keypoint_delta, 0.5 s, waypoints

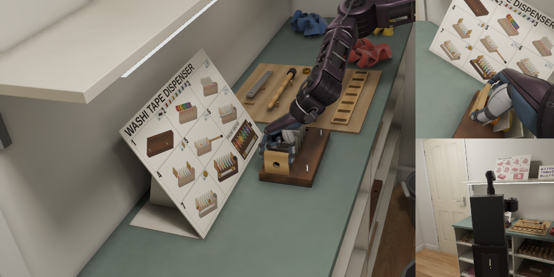R 67 717 1023, -14 97 -22, -92 -4 39, 37, tips 11 5 105, 12 72 105, 6 38 53, -9 36 47, -18 35 43. Base. Camera 785, -7 53 85, 99 14 0

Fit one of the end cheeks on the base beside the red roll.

R495508502493499503520503492t501522498i502478497m500500500r500500500l501499501 B500500500
